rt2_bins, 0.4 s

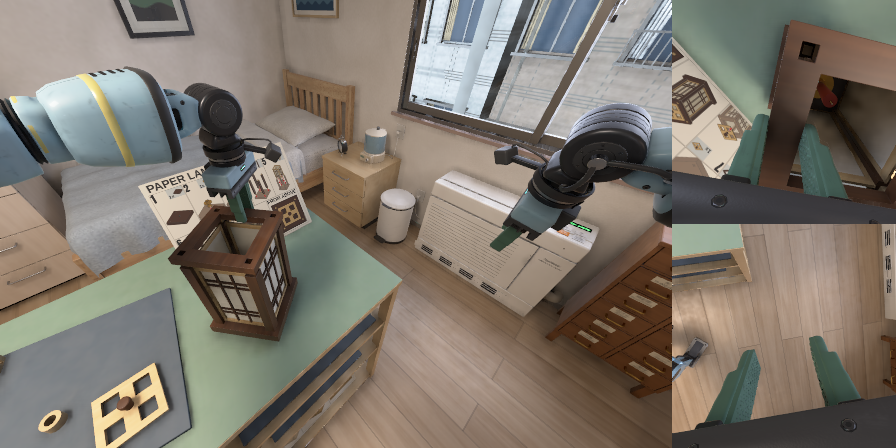R 477 -328 284, 25 -1 -97, 69 -70 19, 44. L 573 187 275, 0 0 -100, -98 17 0, 27. Base. Camera 148 -2 606, 75 -2 -66, -2 -100 0

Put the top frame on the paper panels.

0 128 128 128 128 128 128 153 128 128 117 128 128 128 254 128 128 128
